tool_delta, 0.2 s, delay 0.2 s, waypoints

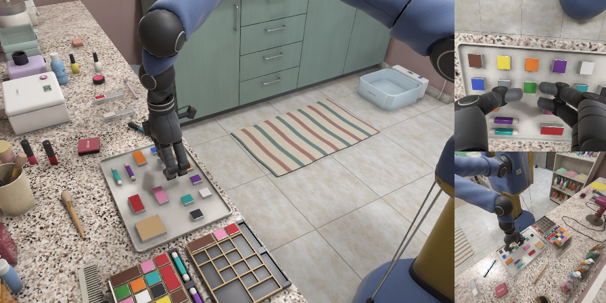R -151 633 706, 0 100 0, 48 0 -87, 26, tips 0 -24 158, 15 24 161, -15 24 160. Base. Camera 667, 0 64 77, 100 0 0

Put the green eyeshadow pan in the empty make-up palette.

R501500520501501500494t500504500i500495499m500495499 B500501500
